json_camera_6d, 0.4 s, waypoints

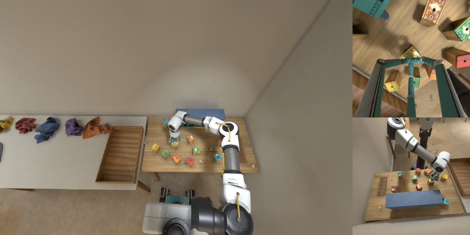R -12 198 1187, 0 54 84, 24 82 -52, 0, tips 0 -7 197, 5 2 197, -5 2 197. Base. Camera 2040, 0 -54 -84
{"arm": {"position": [-0.012, 0.198, 1.187], "rotation": [0.971, -0.201, 0.128, 0.238, 0.817, -0.525], "gripper": 0.000, "thumb": [0.000, -0.007, 0.197], "index": [0.005, 0.002, 0.197], "middle": [-0.005, 0.002, 0.197]}, "base": [0.000, 0.000, 0.000]}

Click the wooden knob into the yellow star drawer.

{"arm": {"position": [-0.014, 0.203, 1.194], "rotation": [0.971, -0.201, 0.128, 0.238, 0.817, -0.525], "gripper": 0.000, "thumb": [0.000, -0.009, 0.199], "index": [0.006, 0.003, 0.199], "middle": [-0.006, 0.004, 0.198]}, "base": [0.000, 0.000, 0.000]}
